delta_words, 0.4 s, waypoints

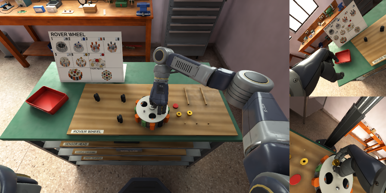R 78 528 340, 1 100 0, -14 0 -99, 19, tips 15 30 124, 24 65 125, 6 63 125, -10 43 56, -22 41 51. L -498 335 250, 0 100 0, 0 0 -100, 25, tips 15 -19 125, 15 -75 126, 6 -44 75, -10 -40 66, -21 -39 59. Base. Head 0 52. Camera 637, 0 79 61, 100 0 0

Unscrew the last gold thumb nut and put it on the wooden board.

R right 11 up 10 away 1 cw 6 close 15t500509498i499496499m500495498r500499500l500500500 L right 0 open 1t500500500i500500500m500500500r500500500l500500500 B500500500 E500500
